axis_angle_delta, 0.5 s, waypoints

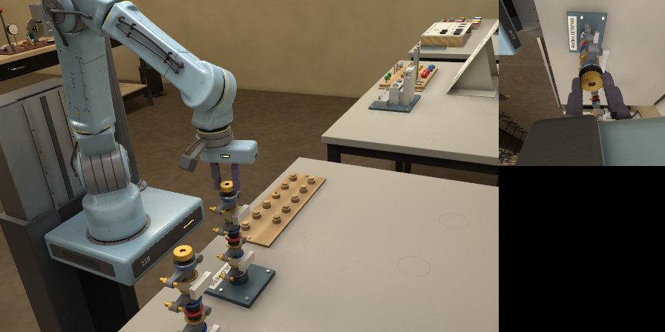R 436 -42 250, 0 0 -100, 97 24 0, 27. Base. Camera 911 -698 666, -47 77 -43, 87 49 -9

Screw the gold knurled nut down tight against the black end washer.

position: 0.3 1.3 0.0; rotation: 0.00 0.00 -1.00 55.4; gripper: 1.7
base: 0.0 0.0 0.0
